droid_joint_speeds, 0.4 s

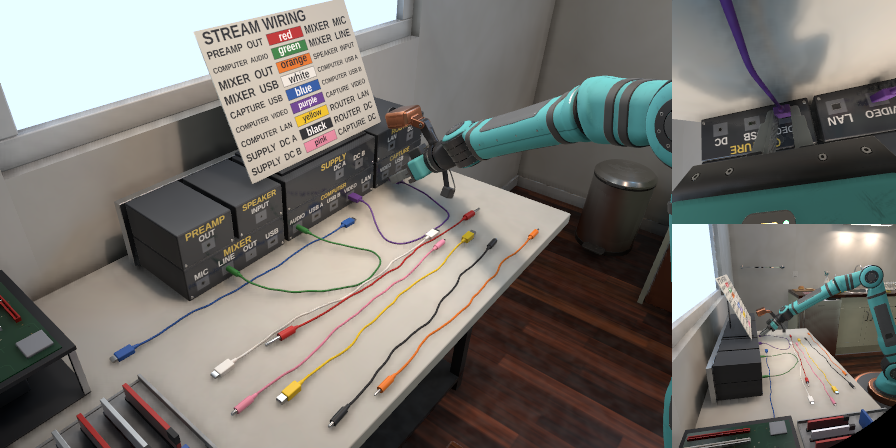R joints 27 18 104 62 23 -78, 876 -321 36, 77 1 -64, -1 100 0, 20. Camera 201 656 677, 56 -62 -56, -74 -67 0

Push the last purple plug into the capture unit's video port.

[0.00, 0.00, -0.01, -0.01, 0.00, 0.01, 1.00]
